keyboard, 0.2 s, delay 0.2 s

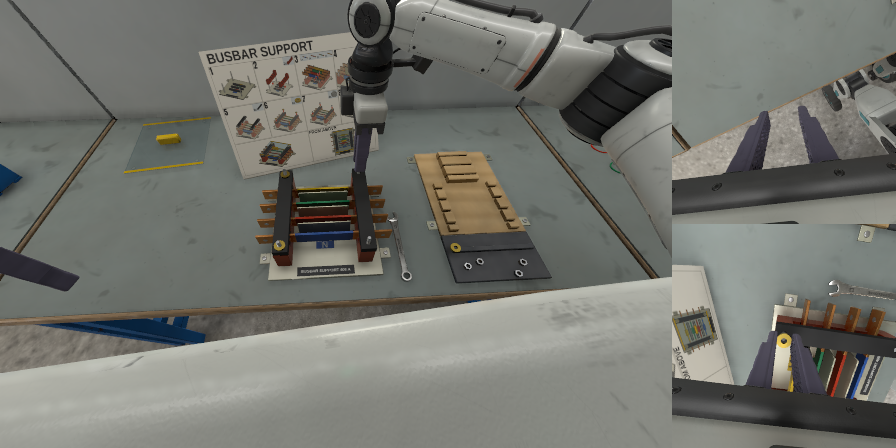R 53 370 397, 0 100 0, 5 0 -100, 20. L -420 330 115, 0 100 0, 97 0 -26, 41. Base. Camera 470, 0 85 53, 100 0 0

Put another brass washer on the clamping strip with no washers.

R> f5 x20
